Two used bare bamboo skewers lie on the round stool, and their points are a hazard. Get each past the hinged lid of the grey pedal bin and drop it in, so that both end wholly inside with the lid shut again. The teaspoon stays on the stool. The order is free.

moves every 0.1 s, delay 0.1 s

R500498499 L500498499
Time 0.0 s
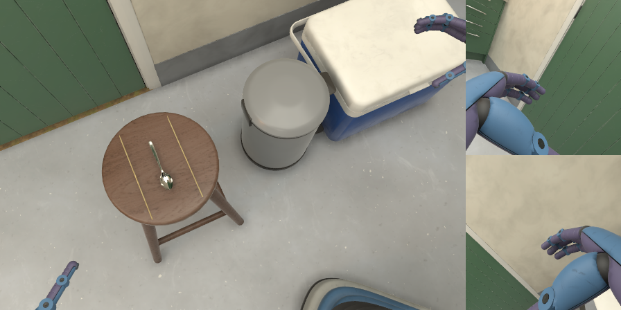C572 R601678361401513492492499600116t515473639i523611642m506611642r489611637e724667241 L419666254493528596600503506116t515527639i523389642m506389642r489389637e519697116

hold
Rr500488501
Rr499450491
Ri501500500r500428464
Rr502440437
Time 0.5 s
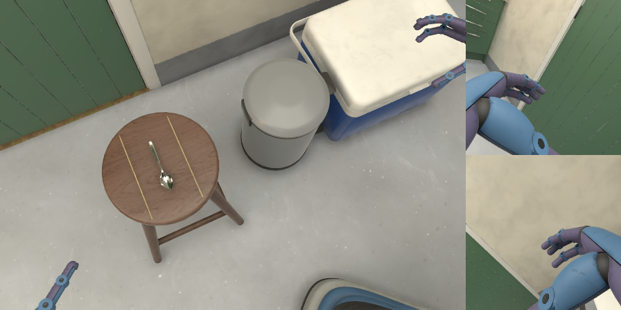C572 R600678361401513492492499600116t515473639i523611642m506611642r489574634e724667242 L419666254493529596600503506116t515527639i523389642m506389642r489389637e519697116

Rr502473446
hold
Rr501500492
hold
R499502500503501498500t500503501i500496500m500496500
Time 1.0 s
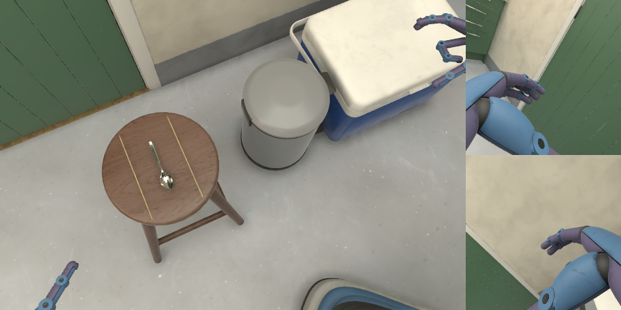C572 R600678361401513492492499600116t515473639i524611642m506611642r491531571e724667242 L419666254493529596600503506116t515527639i523389642m506389642r489389637e519697116

R497509500506503495500t500507502i500493500m500493500
R494516500510505492500t500509502i500491500m500490500
R492520500512507490500t500511502i500490500m500490500
R491523500513508489500t500509503i500490500m500489500
R491523500514508488500t500510502i500489500m500489500
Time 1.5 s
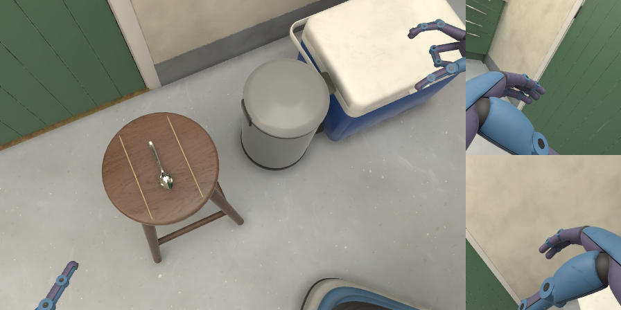C572 R598687362403526503499485599100t515484641i524598642m506599642r491531571e723669241 L419666254493529596600503506116t515527639i523389642m506389642r489389637e519697116

R490523501514507488500t500511500i500489500m500489500
R490522500513507489500t500511499i500490500m500495500
R490524500513507489500t500508501i499497500m500497500r500500499
R490525499513507488500t500493501i500499500r499500500
R490524499514507488500t500494496i500498500m500496500r500500501e488515506
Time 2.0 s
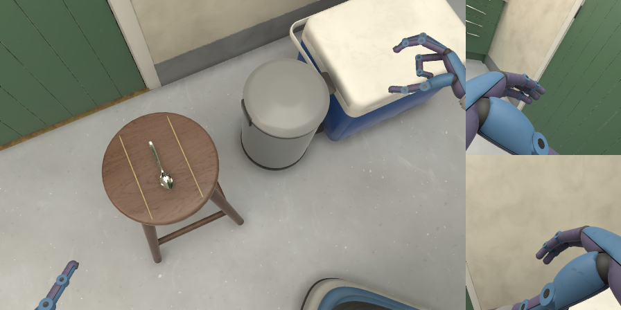C572 R593701364412542524506460592074t515497646i523585642m506587642r491531570e731658256 L419666254493529596600503506116t515527639i523389642m506389642r489389637e519697117

R490523500514507489500t500499496r500500501
R489524500513507489500t500507499
R489524500513508489500t500508502i500495499m500495499r500500499
R490525500513508488500t500523505i499487498m500487497r500500496
R489525500513507488500t500501500i500501500m500501500r500500499
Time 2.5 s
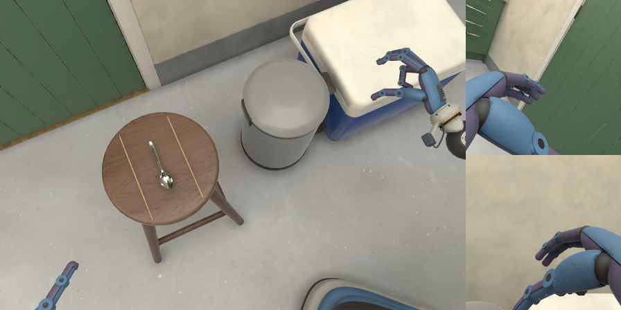C572 R588715365427550547507438578066t515499643i524580642m506581641r491531570e722669256 L419666254493529596600503506116t515527639i523389642m506389642r489389637e519697116

R489525500513507489500t500496498r500500501
R489525500514507489500t500491497
R489525500514507489500
R489525501513507489500e473523499
R489526501513508489500e473522500
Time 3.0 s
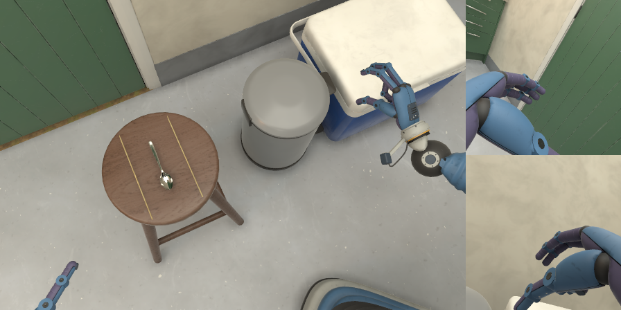C572 R583729367445549568501419559068t515500643i524582642m506583642r491531570e709683252 L419666254493529596600503506116t515527639i523389642m506389642r489389637e519697116

R489526501513508488500
R489524501512507489500 L501498499
R491522501511506490500
R492519500510505492500
R493514500508504494500
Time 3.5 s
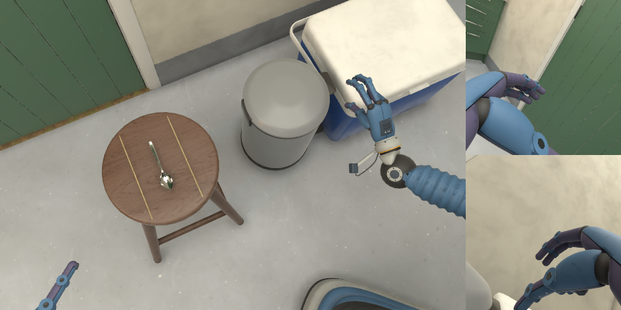C572 R579743368464541584491409540067t515500643i524582642m506583642r491531570e695693252 L419666254493529596600503506116t515527639i523389642m506389642r489389637e519697117

R496508500504502496500
R499502499501501498500
R500499499
hold
hold
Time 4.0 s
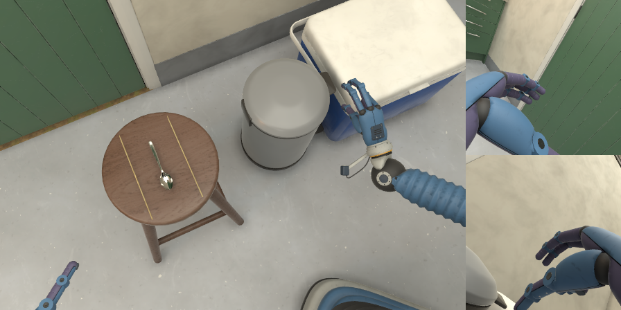C572 R577746369468538587487407536067t515500643i524582642m506583642r491531570e689696252 L419666254493529596600503506116t515527639i523389642m506389642r489389637e519697117

hold
hold
R501496499
hold
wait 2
R498508506
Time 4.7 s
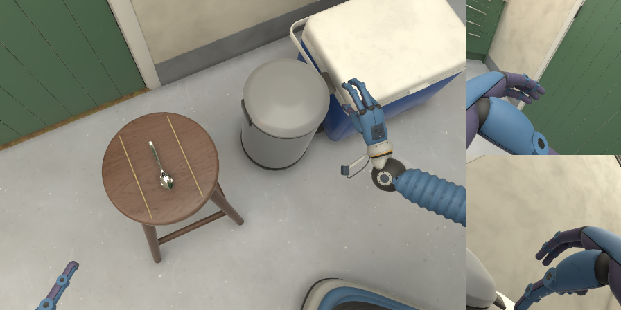C572 R577745369468538587487407536067t515500643i524582642m506583642r491531570e690696252 L419666254493529596600503506116t515527639i523389642m506389642r489389637e519697117

R496517512
R495522515
R496522515
R495520518e483505521
R493517520e483505523
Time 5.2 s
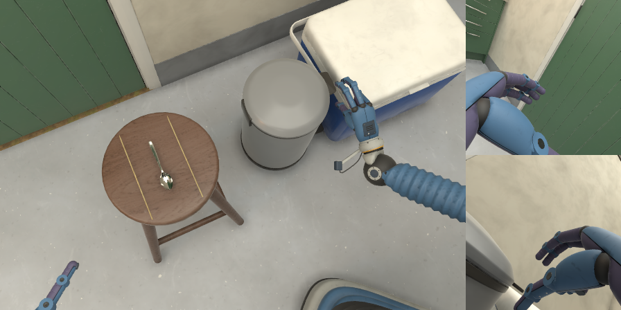C572 R575756375468538587487407535067t515500643i524582642m506583642r491531570e684699258 L419666254493529596600503506116t515527639i523389642m506389642r489389637e519697117

R491510523500500500500
R492504523
R494494518
R497487509
R499480503500497498500
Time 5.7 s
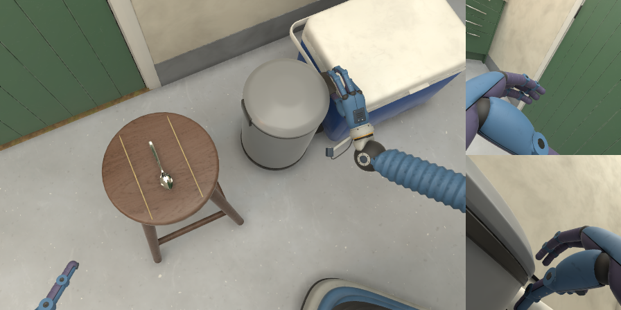C572 R572759386468537587487407535068t515500643i524582642m506583642r491531570e677701268 L419666254493529596600503506116t515527639i523389642m506389642r489389637e519697116

R499472502501493496500
R497462501502490493500
R494454499502487492500e535476519
R488449496502485491500e536473525
R483447494503484490500
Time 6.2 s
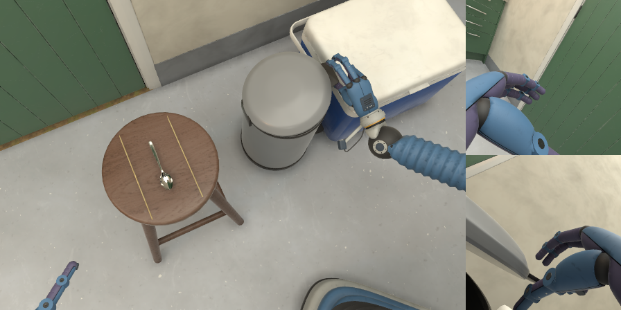C572 R569742386459540582472409530069t515499643i524582642m506583642r491531570e688694272 L419666254493529596600503506116t515527639i523389642m506389642r489389637e519697116

R478448492503483490500
R474449491502483490500
R470452490502483490500e514477531
R467455488502483490500t499501500e508480533
R463458487502483490500e501485532
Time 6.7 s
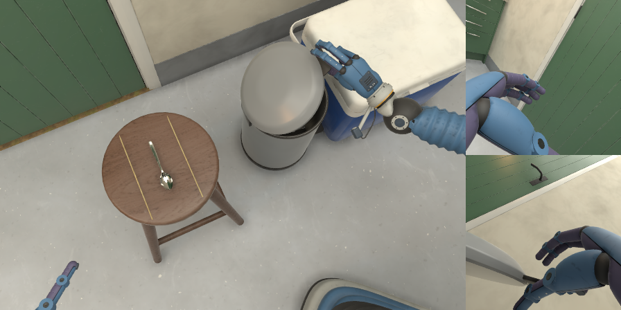C572 R555718381445546569449415515069t515499643i524582642m506583642r491531570e701682285 L419666254493529596600503506116t515527639i523389642m506389642r489389637e519697116

R461463485502483490500e493492528
R458467484503483490500e485499525
R456471484503484490500e477507520
R455475483502484490500e469514516
R455479482501484490500
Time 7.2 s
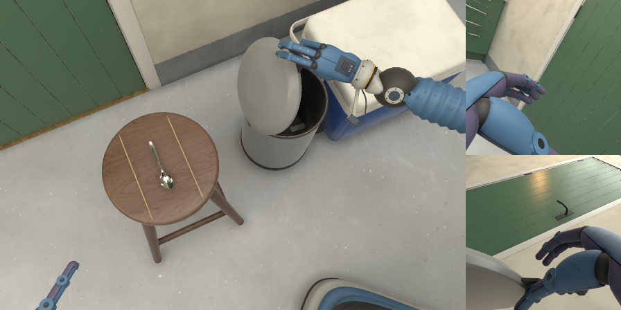C572 R533702373436554554432427494068t514500643i524583642m506583642r491531570e695681296 L419666254493529596600503506116t515527639i523389642m506389642r489389637e519697116

R457483482502484490500t501501500
R460486483502486491500
R466490486501488493500t501500500
R472493488500490494500e480491531
R479495491500492495500e484492525
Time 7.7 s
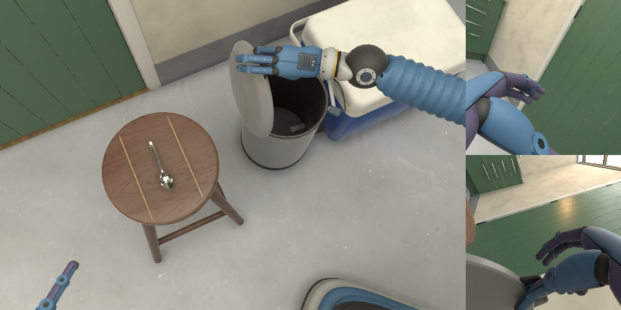C572 R512696364434564540425439474067t515501643i524583642m506583642r491531570e679684308 L419666254493529596600503506116t515527639i523389642m506389642r489389637e519697116

R485496493501494497500
R492497496t500499500
hold
hold
hold
R505484495t500503500i500497500m500497500
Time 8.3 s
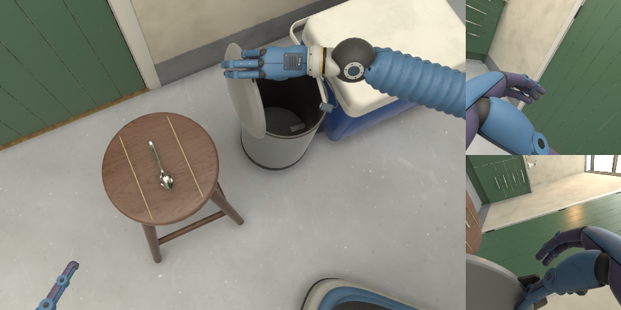C572 R506696361434566536425442468068t515500643i524583642m506583642r491531570e674682316 L419666254493529596600503506116t515527639i523389642m506389642r489389637e519697116

R510471491499500499500t500507501i500493500m500493500
R510464484499499497500t500510501i500490500m500490500
R504467479498498494500t500511501i500489500m500489500
R490487476496497490500t500511501i500489500m500490500e478510500
R478509475494496486500t500511500i500490500m500490500e465511506
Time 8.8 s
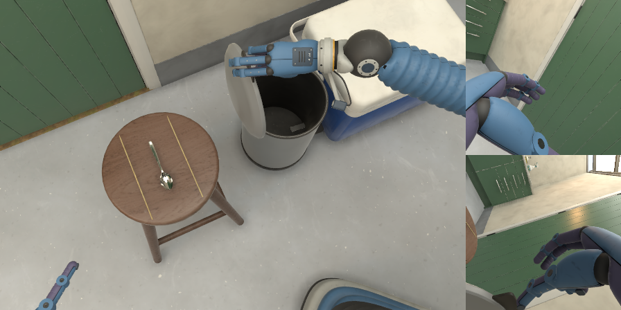C572 R509684355436570533423445468047t515510644i524572642m506573642r491531570e675683313 L419666254493529596600503506116t515527639i523389642m506389642r489389637e519697116

R471522474494496484500t500511500i500490500m500490500 L500499499
R470524474494496484500t500505500i500495500m500490500
R470524473494495484500t500504500i500495500m500495500
R470524474493495483500t500504500i500498499m500499499
R470524474493495483500t500517499i499493497m500495497r500500498e451503511 L501498499
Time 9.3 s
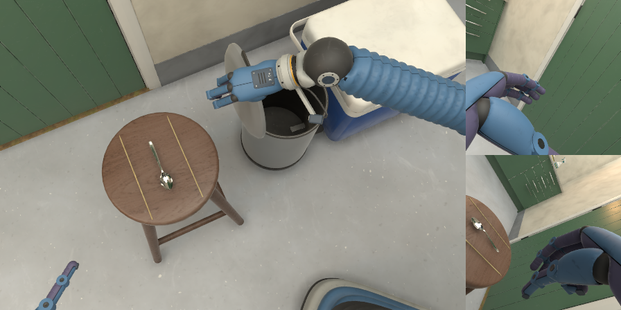C572 R496695342456587521413464467020t515523644i524559642m506558642r491531570e654687318 L419666254493529596600503506116t515527639i523389642m506389642r489389637e519697116

R470524474494495484500t500502500i500499500m500499500r500500501e450504507
R470525473494495484500t500507500i499496500m500496500r500500499e449504504
R470526474493496484500t500493500i501502502m500502502r500500501
R471529475494496485500
R474531478495496487500
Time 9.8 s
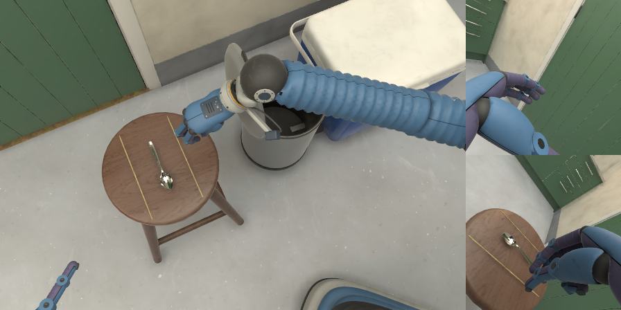C572 R481711327484598507408487462007t515532644i523554641m506555641r491531570e628689322 L419666254493529596600503506116t515527639i523389642m506389642r489389637e520697116

R481531483496497490500
R488529489497498494500
R494524493498499497500
R498517497
R500508499
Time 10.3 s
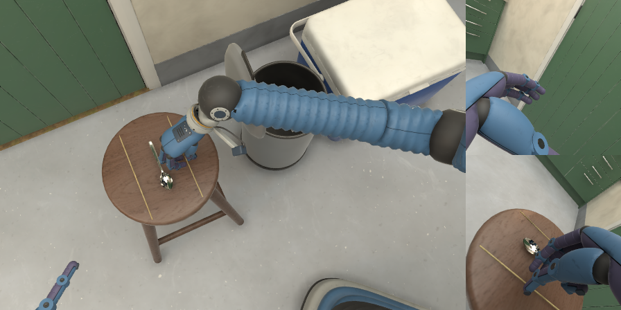C572 R473727319500600500409500458014t515527644i524556642m506557642r491531570e613690319 L419666254493529596600503506116t515527639i523389642m506389642r489389637e520697116

R500502499
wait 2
L500498499
R500499498
R499501497
R499502497
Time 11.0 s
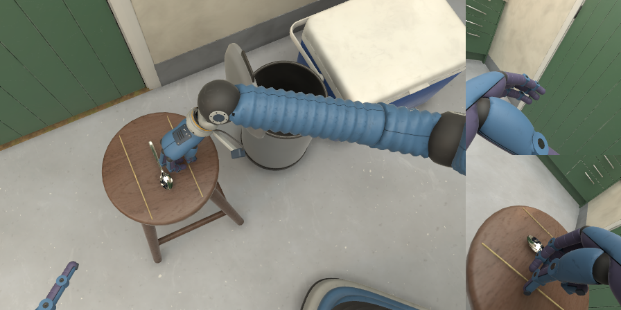C572 R473730319500600500409500458014t515527644i524556642m506557642r491531570e613691318 L419666254493529596600503506116t515527639i523389642m506389642r489389637e519697116

R499502498
R500502499
R500501500
R501501500
R500501499
